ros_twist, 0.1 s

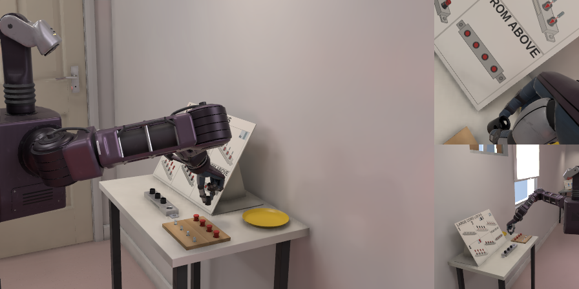R 530 -71 73, 1 0 -100, 99 16 1, 6, tips 13 26 105, 13 52 105, 6 37 58, -8 34 52, -18 33 47. Base. Camera -300 -1129 583, 61 75 -25, 78 -63 2

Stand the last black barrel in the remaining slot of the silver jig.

twist: {linear: {x: -0.101, y: 0.214, z: -0.003}, angular: {x: 0.02, y: 0.04, z: 0.47}}
gripper: {position: 0.000}
thumb: {thumb_x: 0.000, thumb_y: 0.000, thumb_z: 0.000}
index: {index_x: 0.000, index_y: 0.000, index_z: 0.000}
middle: {middle_x: 0.000, middle_y: 0.000, middle_z: 0.000}
ring: {ring_x: 0.000, ring_y: 0.000, ring_z: 0.000}
little: {little_x: 0.000, little_y: 0.000, little_z: 0.000}
cmd_vel: {linear: {x: 0.000, y: 0.000}, angular: {z: 0.00}}
